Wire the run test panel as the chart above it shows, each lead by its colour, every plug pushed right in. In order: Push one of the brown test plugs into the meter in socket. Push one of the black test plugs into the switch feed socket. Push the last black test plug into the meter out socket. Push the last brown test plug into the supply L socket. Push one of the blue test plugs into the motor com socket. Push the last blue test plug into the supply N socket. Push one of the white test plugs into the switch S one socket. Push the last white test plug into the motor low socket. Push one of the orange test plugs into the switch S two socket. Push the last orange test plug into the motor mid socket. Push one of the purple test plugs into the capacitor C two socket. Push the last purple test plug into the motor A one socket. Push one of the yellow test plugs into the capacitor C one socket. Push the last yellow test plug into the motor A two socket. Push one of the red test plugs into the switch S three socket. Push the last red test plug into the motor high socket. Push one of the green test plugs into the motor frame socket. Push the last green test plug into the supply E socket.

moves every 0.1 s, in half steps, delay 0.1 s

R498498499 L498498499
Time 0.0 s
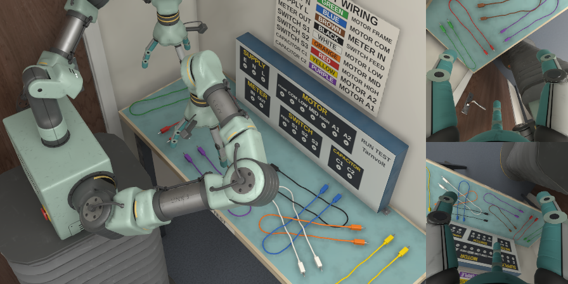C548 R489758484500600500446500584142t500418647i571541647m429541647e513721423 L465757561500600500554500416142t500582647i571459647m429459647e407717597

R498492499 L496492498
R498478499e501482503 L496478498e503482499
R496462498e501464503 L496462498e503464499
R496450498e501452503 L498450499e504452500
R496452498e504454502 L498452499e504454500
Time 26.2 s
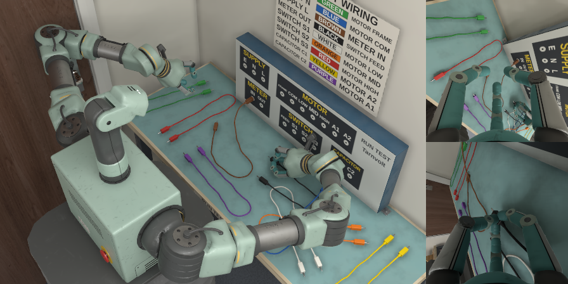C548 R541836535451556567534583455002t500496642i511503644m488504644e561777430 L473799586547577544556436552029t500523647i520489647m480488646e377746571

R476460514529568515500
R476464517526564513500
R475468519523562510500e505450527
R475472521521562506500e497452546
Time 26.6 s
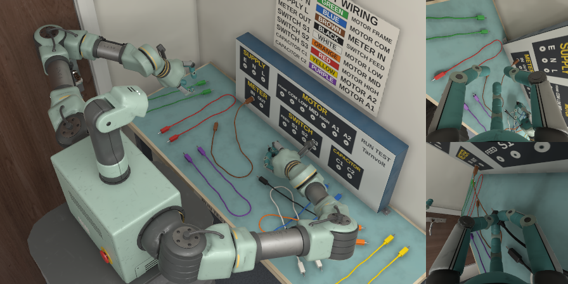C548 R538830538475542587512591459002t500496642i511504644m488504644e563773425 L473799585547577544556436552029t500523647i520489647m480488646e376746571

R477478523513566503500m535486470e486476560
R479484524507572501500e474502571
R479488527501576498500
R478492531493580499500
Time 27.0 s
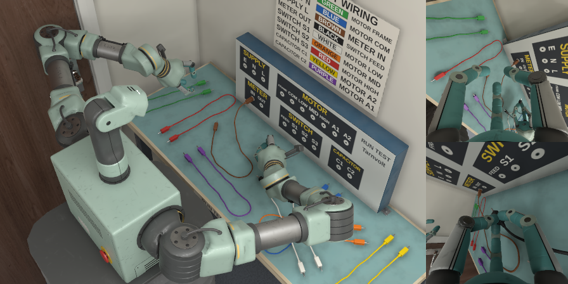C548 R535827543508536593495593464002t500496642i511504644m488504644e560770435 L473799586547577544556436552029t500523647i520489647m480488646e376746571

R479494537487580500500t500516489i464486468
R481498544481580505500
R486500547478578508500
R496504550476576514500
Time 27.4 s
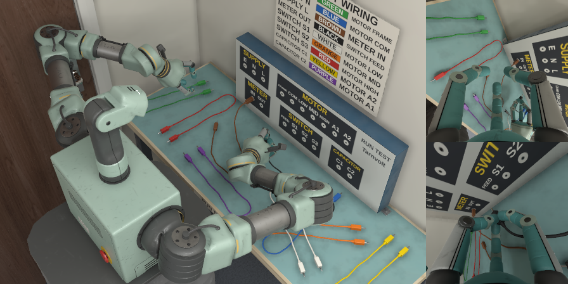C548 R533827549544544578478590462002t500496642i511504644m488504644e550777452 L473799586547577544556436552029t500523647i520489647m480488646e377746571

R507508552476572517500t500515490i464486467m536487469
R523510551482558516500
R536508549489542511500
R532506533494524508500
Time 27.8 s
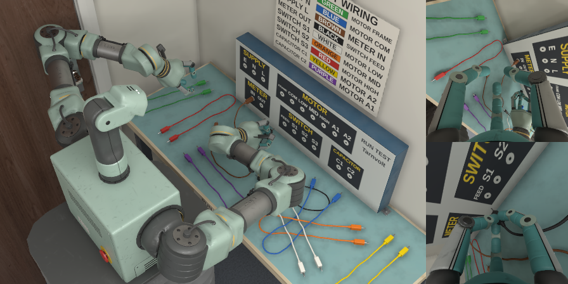C548 R536829557562556555458583463002t500496642i511504644m488504644e536780466 L473799586547577544556436552029t500523647i520489647m480488646e377746571

R524502519
hold
R504496501500502500500
Rt500514491i463486466m537487468
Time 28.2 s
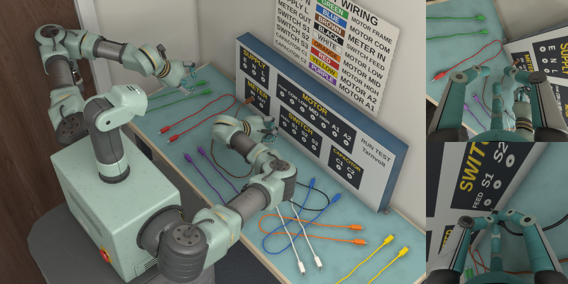C548 R539830560564558551455582464002t500496642i511504644m488504644e533780469 L473799585547577544556436552029t500523647i520489647m480488646e377746571

hold
hold
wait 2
R499496494
Rt500513492i462487465m537487467
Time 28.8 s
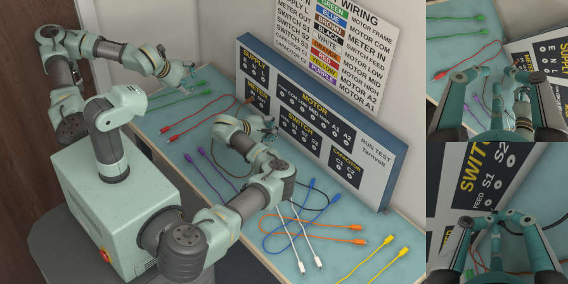C548 R539830560564557551455582464002t500496642i511504644m489504644e533780469 L473799586547577544556436552029t500523647i520489647m480488646e377746571

hold
R501496496
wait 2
R507496501
R516496505501502498500
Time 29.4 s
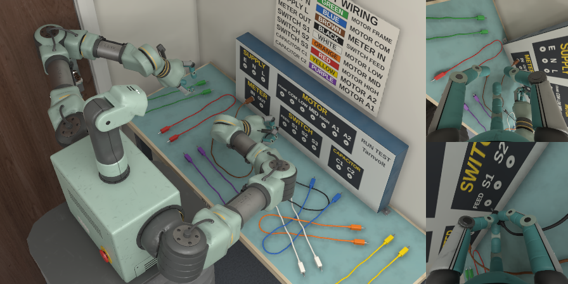C548 R540830560564558551455582464002t500496642i510504644m488504644e533780469 L473799586547577544556436552029t500523647i520489647m480488646e377746571

R519496508
R517498511t500512493i462487464
R515496510
R513496510
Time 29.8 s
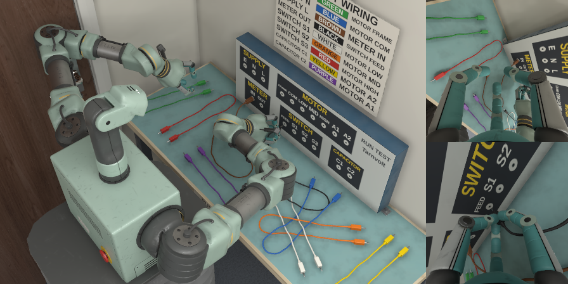C548 R542830561565557550455582465002t500496642i510504644m488504644e533779469 L473799586547577544556436552029t500523647i520489647m480488646e377746571

R514496508
R515496510
R518496509
R521496512
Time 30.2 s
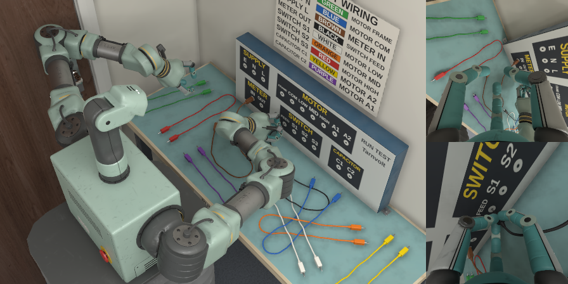C548 R544830563565557550455582465002t500496642i510504644m488504644e532779470 L473799585547576544556436552029t500523647i520489647m480488646e377746571

R521496512t500511493i462488465m537488468
R523496510i463488466m537488469
R521496509t500510494
hold
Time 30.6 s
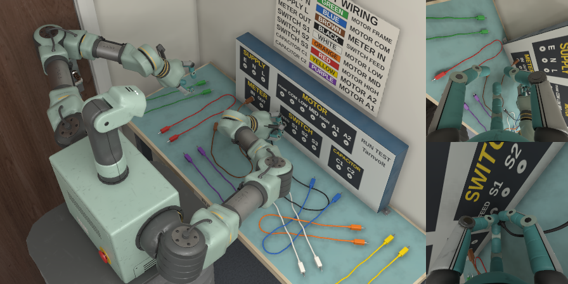C548 R546830564565557550455582465002t500497642i511505644m488505644e531778471 L473798585547576544556435552029t500523647i520489647m480488646e377746571

Rt500509495
Rt500518486i467482471m532483472
hold
hold
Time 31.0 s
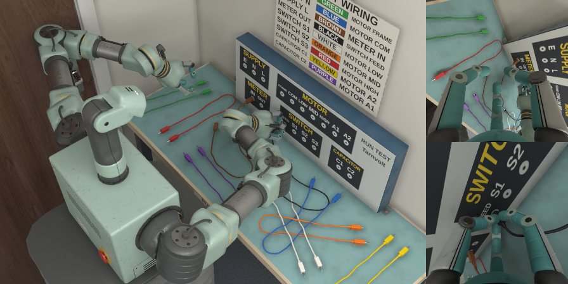C548 R546830565565557550455582465002t500497641i511505644m489505644e531778471 L473798585547576544556436552029t500523647i520489647m480488646e377746571

R505498497t500509494i481490488m518490488
R499496492t500499500i499500500m501500500
R496498489t500498501i501501500m499501500
R490494484t500497501i502502500m498502500e504496498
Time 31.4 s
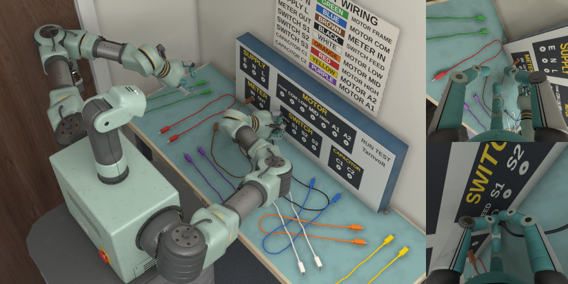C548 R546830565565557550455582465004t500496641i512505645m487505645e531778471 L473799586547577544556436552029t500523647i520489647m480488646e377746572

R478480467t500496501i502502500m498502500
R466460443t500489501i506505500m495505500
R472444406500500500500t500486503i506505501m493506501
R490438374499500502500t500488503m494505501
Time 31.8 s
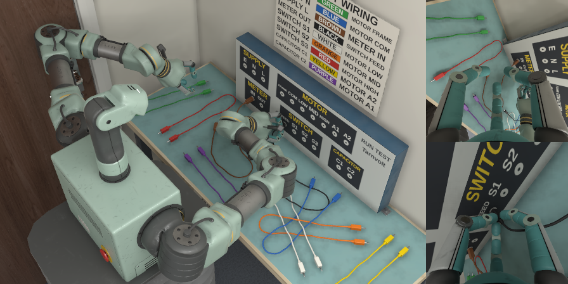C548 R543827560565557550455582465016t500488643i516508645m483508645e536777467 L473799586547577544556436552029t500523647i520489647m480488646e377746571

R517442353496502505500t500492503i503502502m498502502
R537448343495504506500e596474392
R553454340494504508500e593466382
R560458341493504509500
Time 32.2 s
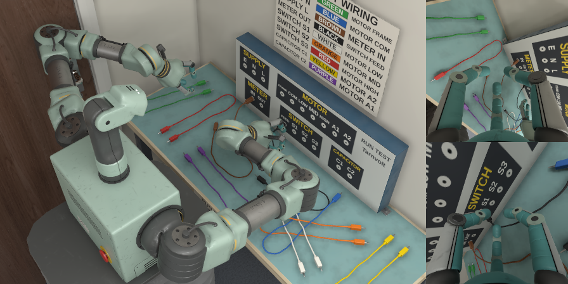C548 R545818538564559549453581464030t500478646i520511647m479512647e551773451 L473799585547576544556436552029t500523647i520489647m480488646e377746571

R565462340491504511500
R567462341491504511500
R570464341491506511500
R571466342491506511500
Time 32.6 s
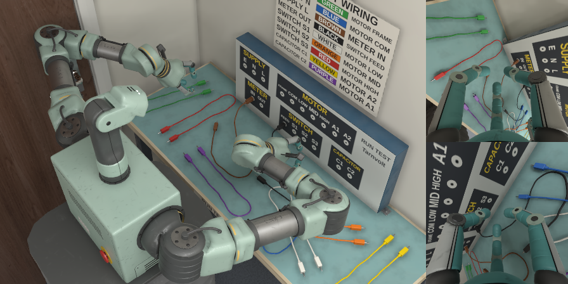C548 R555813514561564546448577462029t500478646i520511647m480511647e563767428 L473799586547577544556436552029t500523647i520489647m480488646e376747571

R573468343491506511500
R573468343491504511500
R573468343491504511500
R573468343491504511500
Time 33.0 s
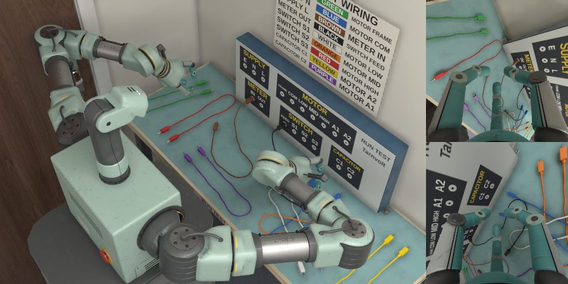C548 R567808489559570541443572460029t500478646i520511647m480511647e568761401 L473799586547577544556436552029t500523647i520489647m480488646e376747571

R572466345493504509500
R569468345493504509500
R567466344495502509500
R564466349497502508500
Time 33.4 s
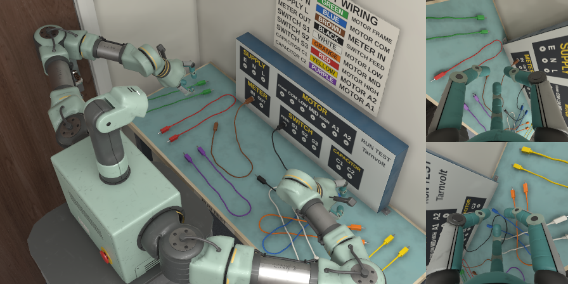C548 R578804465555575537438567458029t500478646i520511647m480511647e564757372 L473799585547577544556436552029t500523647i520489647m480488646e376747571

R555468363
R543472384
R528480423
R515486458
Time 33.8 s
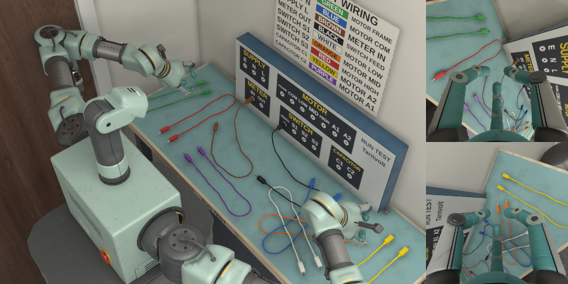C548 R587799444553576536436564458029t500478646i520511647m480511647e553755351 L473798585547576544556436552029t500523647i520489647m480488646e377747571

hold
R501496496
hold
hold
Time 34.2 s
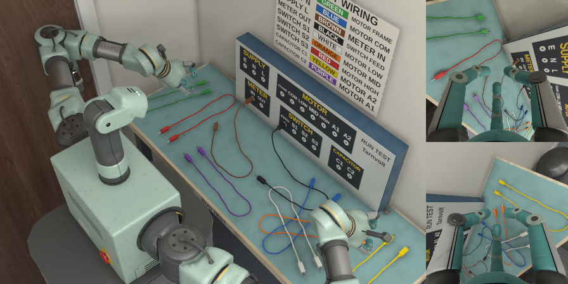C548 R588798441553577536436564458029t500478646i520511647m480511647e552755349 L473799585547577544556436552029t500523647i520489647m480488646e377747571

hold
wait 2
R497498500
hold
hold
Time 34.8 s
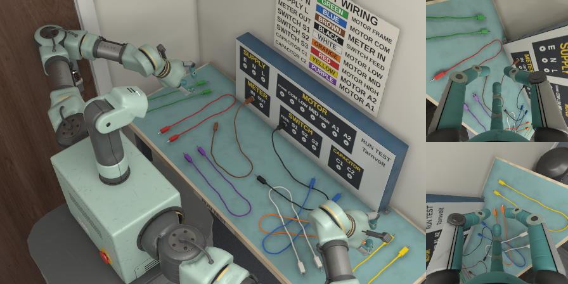C548 R588798441554576536436564458029t500478646i520511647m480511647e552755349 L473798585547577544556436552029t500523647i520489647m480488646e377747571

hold
L521506473498488503500
L546516445493476505500
L577522413491460508500
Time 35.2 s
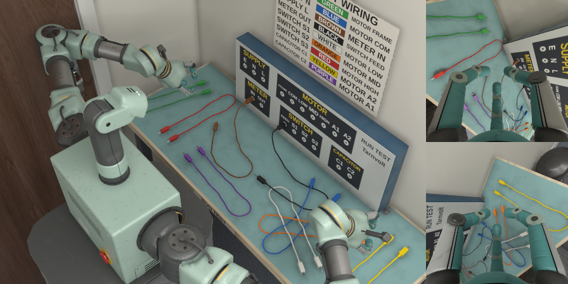C548 R587798441554576536436564458029t500478646i520511647m480511647e552755349 L476799583544578545554437556029t500523647i520489647m480488646e382745573

L598524392488446508500
L610520378487434510500
L613516373487426507500
L611512373488420506500
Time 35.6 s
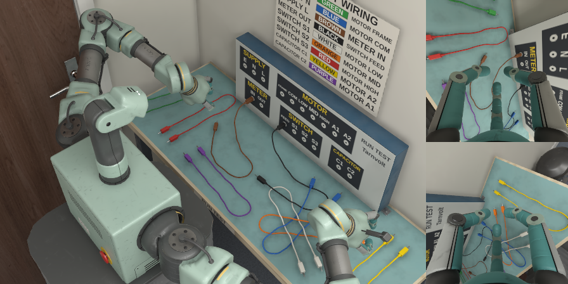C548 R588799441554577536436564458029t500478646i520511647m480511647e552755350 L491804566524583550537444575029t500523647i520489647m480488646e422734575

L608512374490416503500
L607512375496416502500
L605514377500416500500
L607518378507416501500e694492335
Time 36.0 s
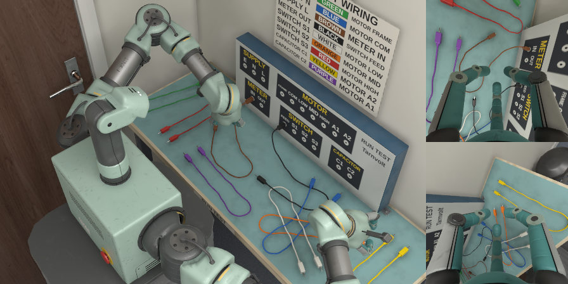C548 R588798441554577536436564458029t500478646i520511647m480511647e552754349 L508806547499585553501447585029t500523647i520489647m480488646e461723556

L607524378510418500500
L603532383513424503500e655550327
L595542389515430504500e631586338
L584552401515440504500e606620360
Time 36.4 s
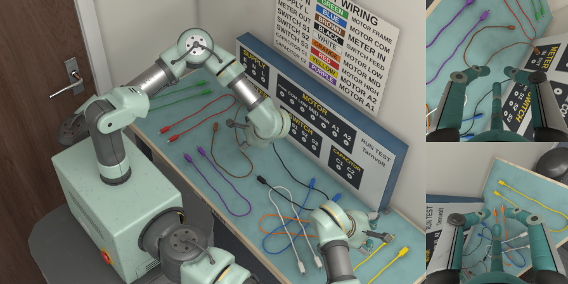C548 R588799441554577536436564458029t500478646i520511647m480511647e552754350 L524811529474581553467441574029t500523647i520489647m480488646e486728529

L569566419513450506500e582646381
L557576435511458506500e561658390
L541584451509468505500e539656403
L523590467506480502500e520642426
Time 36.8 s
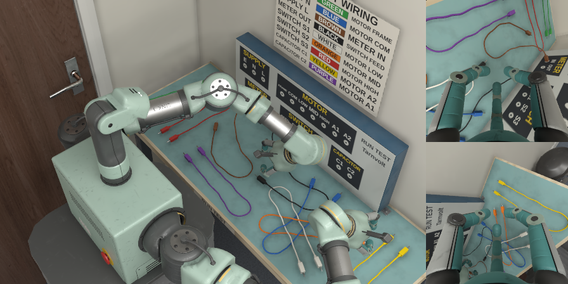C548 R588798441554577536436564458029t500478646i520511647m480511647e553754350 L535822517458576549452435559029t500523647i520489647m480488646e498750512

L508580483e506614454
L499556494e500578474
hold
L497510500
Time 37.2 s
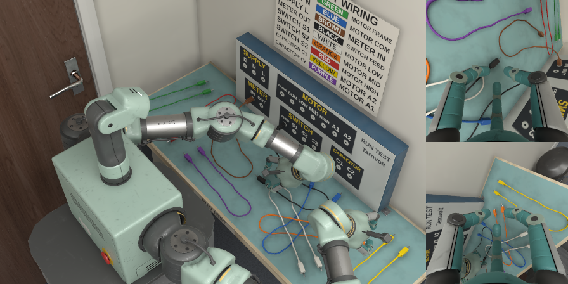C548 R588799441554577536436564458029t500478646i520511647m480511647e552754350 L536833514456575548450434556029t500523647i520489647m480488646e498764506

hold
hold
hold
L494496501
hold
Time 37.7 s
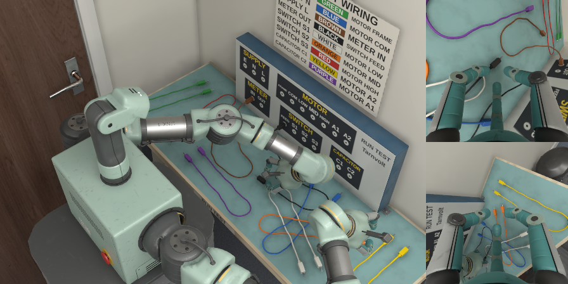C548 R588798441554576536436564458029t500478646i520511647m480511647e552754350 L536834514456575549450434556029t500523647i520489647m480488646e498765506

hold
hold
L483508512
L470520525498500499500
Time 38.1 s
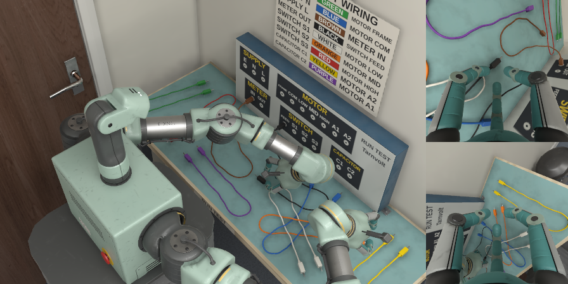C548 R588798441554576536436564458029t500478646i520511647m480511647e552754350 L536833514456575549450434556029t500523647i520489647m480488646e498765507

L463534534498502499500
L461542536
L469544529
L477542520
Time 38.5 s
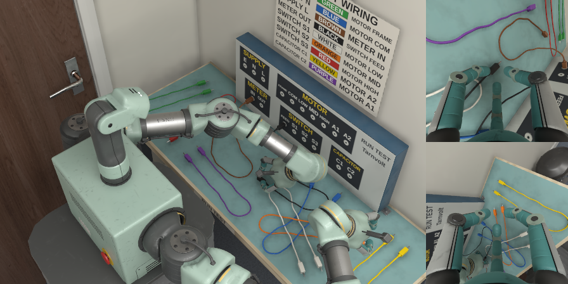C548 R588798441554576536436564458029t500478646i520511647m480511647e552754350 L531839519457576549450435557029t500523647i520489647m480488646e495767515

L487530510
L492518504t500496500i496502500m503502500
Lt500495500m508505500
L494504501t500495500i496501500m503501501
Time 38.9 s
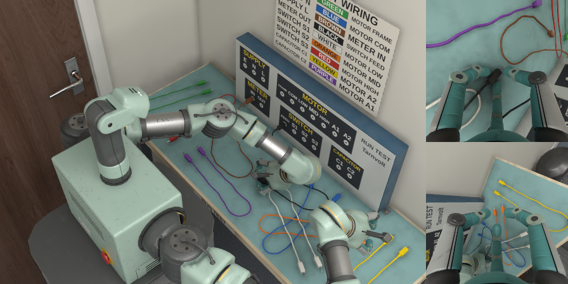C548 R588798441554576536436564458029t500478646i520511647m480511647e552754350 L530844521457576549450435557025t500521647i518491646m482491646e495770516

R496498502 L494504501t500495500i496501500m504501500
Lt500495500i496501501m503501500
hold
Lt500497499i497500499m503500499
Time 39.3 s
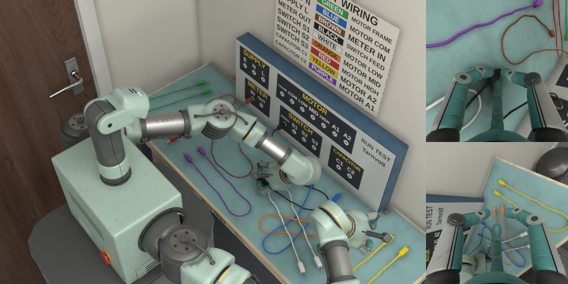C548 R588799441554576536436564458029t500478646i520511647m480511647e552754350 L530844521457576549450435557013t500514647i514494646m487494646e495770516

Lt500491495i488505493m513505493
Lt500481488i476512482m525512482
Lt500474481i466517470m535518469
Lt500476483
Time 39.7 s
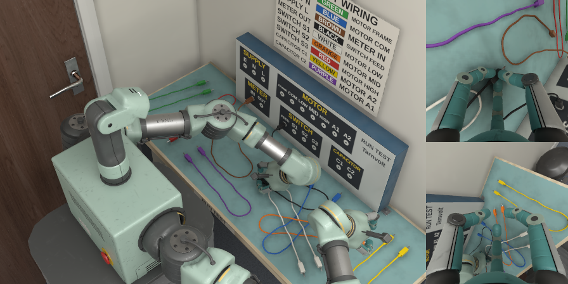C548 R588799441554576536436564458029t500478646i520511647m480511647e552754350 L529844521457576549450435557006t500509643i512497644m489497644e495770516

Lt500479485m533515471
Lt500480486
Lt500481487i466514471m533514471
Li466513471
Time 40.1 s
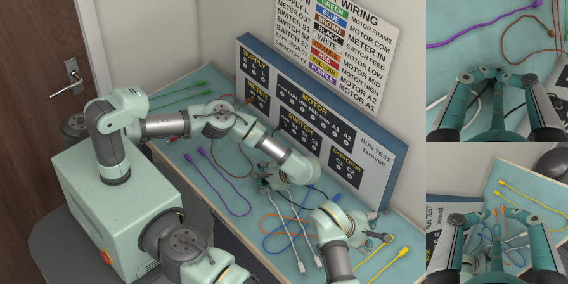C548 R588799441554576536436564458029t500478646i520511647m480511647e552755350 L529844521457576549450435557004t500507642i512498644m489498644e495770516

hold
hold
L494478501
L492454507498502499500t500482488m534513470
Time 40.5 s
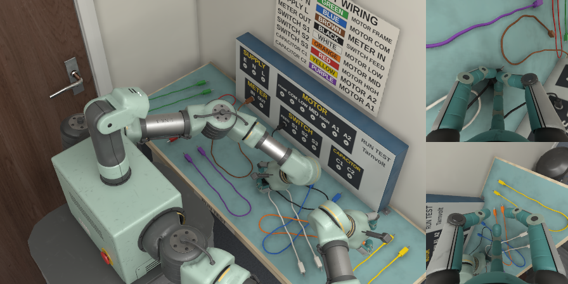C548 R588799441554577536436564458029t500478646i520511647m480511647e552755350 L529844521457576549450435557003t500506641i512497644m489498644e495770516

L483426525497518498500
L471412543494538495500t500484490i465513470
L459418562492556494500
L453432572489568494500
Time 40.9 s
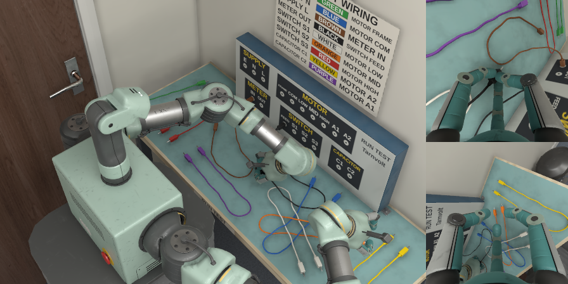C548 R588799441553576536436564458029t500478646i520511647m480511647e552754350 L527833527466578553459437566002t500505641i512497644m489497644e490759529

L452450580492574497500t500485490m535514469
L455464579494578498500e401510625
L458476579497580500500i464513469e397528615
Re502498504 L461482579502580501500e388546606
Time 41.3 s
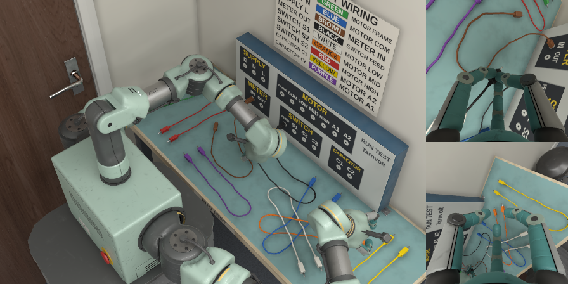C548 R588798441554576536436564458029t500478646i520511647m480511647e552754349 L521826539491581559488441580002t500505641i511497644m489497644e476757549

L462488580507578501500t500486491m536513468e380556596
L464490581512578497500
L467496584517576495500
L469502585519576492500i463513467m536513467
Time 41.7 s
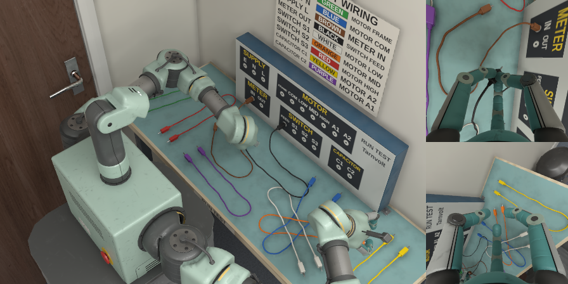C548 R588799441554576536436564458029t500478646i520511647m480511647e552754349 L516825552517578560522437575002t500505641i511497644m489497644e456766564

L473506589521576489500
L480508593522574485500t500487492
L493514602524572483500
L510518610522568482500
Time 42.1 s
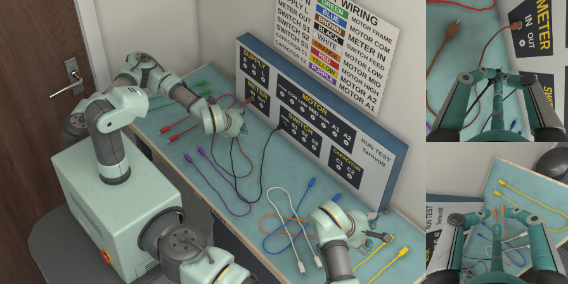C548 R588799441554576536436564458029t500478646i520511647m480511647e552754349 L514827566545570556543428555002t500505641i511497644m489497644e430773573

L529518602517550485500t500488492m537513466
L540516585510532490500
L538508555t500488493i462512466e504492501
L525504533
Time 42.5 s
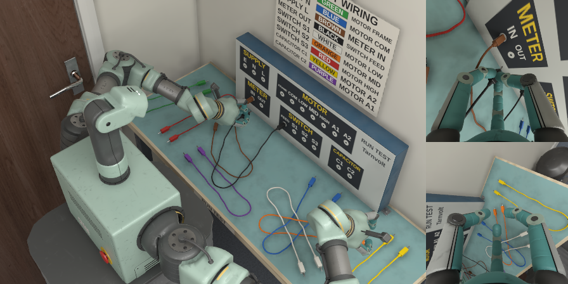C548 R588799441554576536436564458029t500478646i520511647m480511647e552754349 L519830581561563549549422539002t500505641i511497644m489497644e420773575

hold
Lt500489494
hold
hold
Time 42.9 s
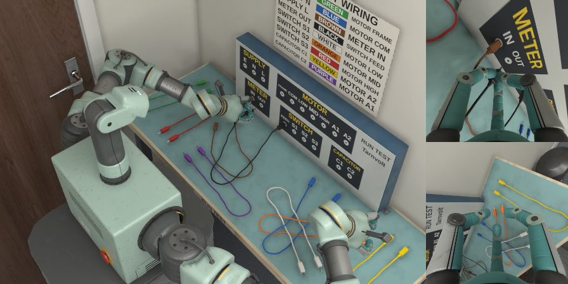C548 R588799441554576536436564458029t500478646i520511647m480511647e552754349 L521830582561562548549422539003t500505642i511497644m489497644e421772575

hold
hold
L509498505504500495500t500490494m538512465
L520498511506502492500
L523500513506502492500
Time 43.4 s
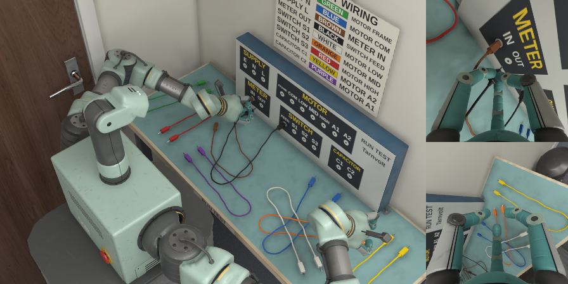C548 R588799441554576536436564458029t500478646i520511647m480511647e552754349 L522830583562561549548421538003t500505642i511497644m489497644e421773575

L520498513t500491495i462511467
L515498510
L513496510
L509496507
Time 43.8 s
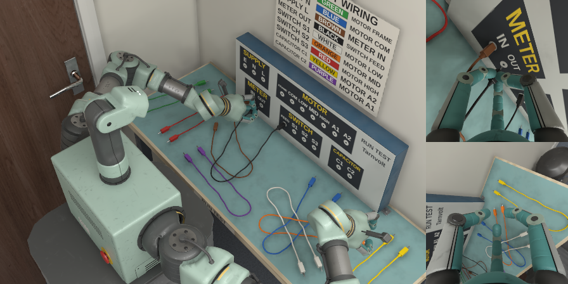C548 R588799441554577536436564458029t500478646i520511647m480511647e552754349 L525830585564559550546419536003t500505642i511497644m489497644e423774574

L507496508t500492495i462511466
L503498505
Lt500493496i462510467m538511465
Lm538511466
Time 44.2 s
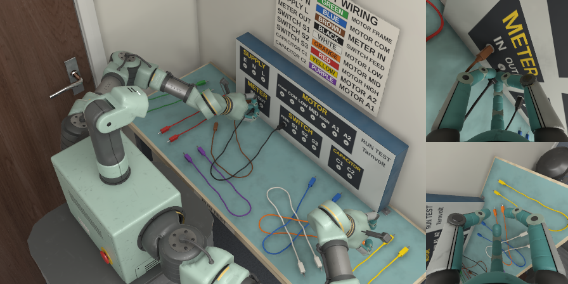C548 R588799441554576536436564458029t500478646i520511647m480511647e552754349 L527830586564559550546419536003t500505642i511496644m489497644e424774574

Lt500493497
hold
Lt500494497
hold
L503498502m538511465
L508498506
L513498510t500495497i462510466
L517498514t500495498
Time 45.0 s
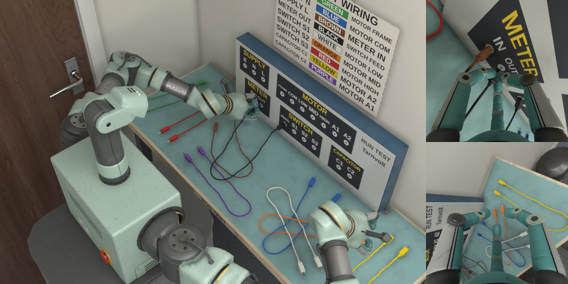C548 R588799441554576536436564458029t500478646i520511647m480511647e552754349 L527830586564559550546419536003t500505642i511496644m489496644e425774574

L517498514
L518498516t500496499
L516498515
hold
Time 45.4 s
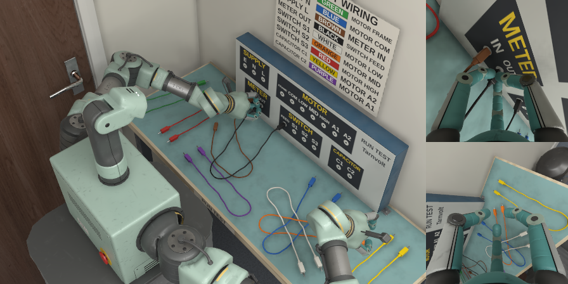C548 R587798441554576536436565458029t500478646i520511647m480511647e552754350 L529830587564559549546419536003t500505642i511495644m489496644e426773574

Lt500482485i468517472m532517471
hold
Lt500482486
Lt500484489i467517472
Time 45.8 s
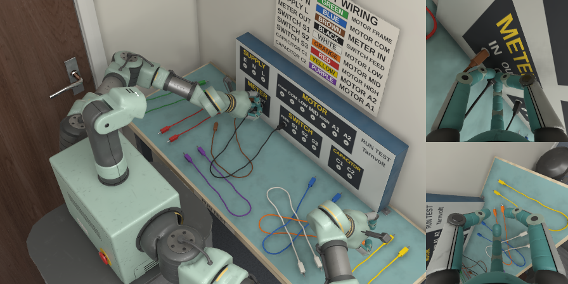C548 R588798441554576536436564458029t500478646i520511647m480511647e552754350 L529830588564559549546419536002t500503640i512495644m489496644e426773574

Lt500488492i474513480m526513480
L500500503t500496498i490505495m510505495
L497500498t500501500i500499500m500499500
L494500495t500502500i501499500m499499500
L487498490t500504500i502498500m498498500
L466480476500496500500t500504500i503498500m497498500
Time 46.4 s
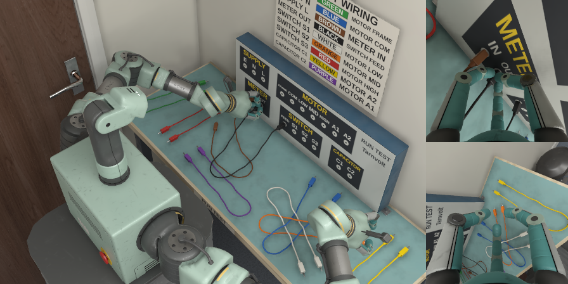C548 R588799441553577536436564458029t500478646i520511647m480511647e552754350 L529830588564559550546419536006t500505640i514495644m488496644e426773574

L442458457500490500500t500513504i505495501m494495501e474484507
L414434437499472502500t500513505i506494502m494495502e487456510
L395424427498454503500t500512505i503496502m495495502e513430510
L383434423495438503500e549414503
